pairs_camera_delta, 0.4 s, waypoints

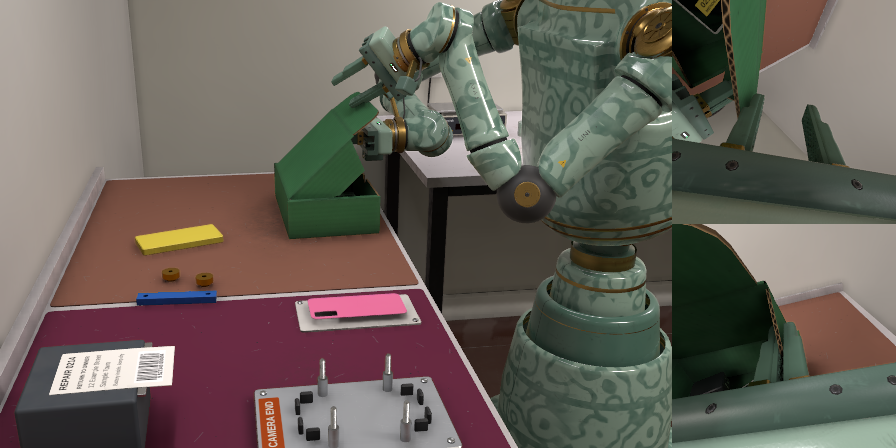R -23 -163 1473, -99 6 -15, -16 -33 93, 2. L 20 -234 1354, -76 36 55, -61 -70 -38, 40. Base. Camera 487, 0 -93 -36

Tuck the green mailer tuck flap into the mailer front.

R: position x=+0 y=+0 z=+1 rotation rx=-0.2 ry=+0.3 rz=-0.4 grip=-1 | L: position x=+1 y=+29 z=+12 rotation rx=-1.6 ry=-0.1 rz=-8.7 grip=+1 | base forward=+0 left=+0 turn_left=+0.0
